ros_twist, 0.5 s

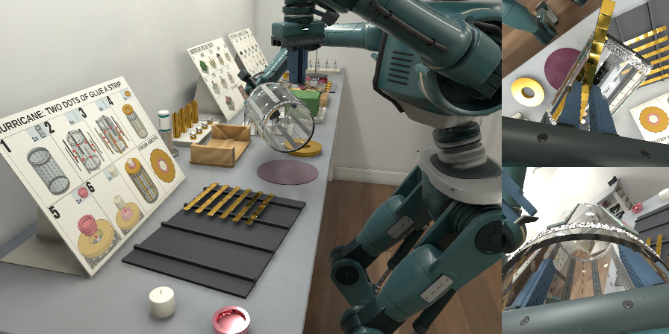R 389 -22 187, -25 97 -2, 86 22 -46, 82. L 342 19 279, -3 -2 -100, 83 55 -3, 12. Base. Camera 397 949 459, 5 -92 -40, -100 -5 0

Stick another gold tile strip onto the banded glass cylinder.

right_twist: {linear: {x: 0.000, y: 0.000, z: 0.000}, angular: {x: 0.00, y: 0.00, z: 0.00}}
right_gripper: {position: 0.110}
left_twist: {linear: {x: 0.007, y: -0.084, z: 0.005}, angular: {x: 0.01, y: -0.06, z: -0.55}}
left_gripper: {position: 0.007}
cmd_vel: {linear: {x: 0.000, y: 0.000}, angular: {z: 0.000}}
